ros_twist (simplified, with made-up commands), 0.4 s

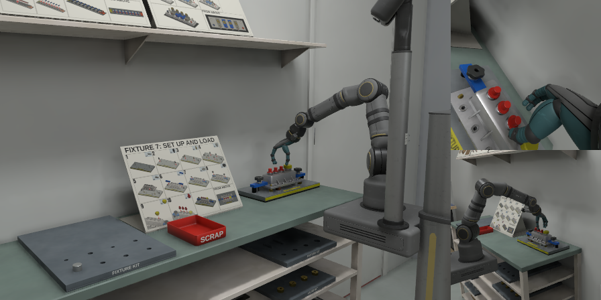R 547 -15 127, -1 1 -100, 98 22 -1, 46, tips 13 10 104, 17 69 105, 4 68 105. Base. Camera -634 1307 463, 75 -64 -16, -65 -76 -1

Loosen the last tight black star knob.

twist: {linear: {x: 0.003, y: -0.172, z: 0.002}, angular: {x: 0.00, y: -0.01, z: -1.76}}
gripper: {position: 0.046}
thumb: {thumb_x: 0.000, thumb_y: 0.000, thumb_z: 0.000}
index: {index_x: 0.000, index_y: 0.000, index_z: 0.000}
middle: {middle_x: 0.000, middle_y: 0.000, middle_z: 0.000}
cmd_vel: {linear: {x: 0.000, y: 0.000}, angular: {z: 0.000}}
